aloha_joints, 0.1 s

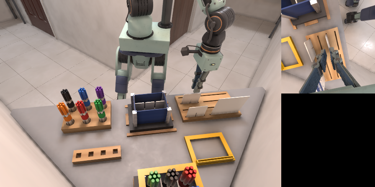R joints -25 26 20 114 -13 43 -52, 360 287 133, 0 -1 -100, -97 -25 0, 13. Torso joints 362. Base. Camera 887 119 625, -68 -9 -73, -13 99 0
[-0.428, 0.447, 0.348, 1.987, -0.226, 0.747, -0.908, 0.09, 0.362, 0.000, 0.000, 0.000]

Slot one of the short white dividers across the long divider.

[-0.466, 0.476, 0.347, 1.982, -0.236, 0.722, -0.864, 0.09, 0.362, 0.000, 0.000, 0.000]
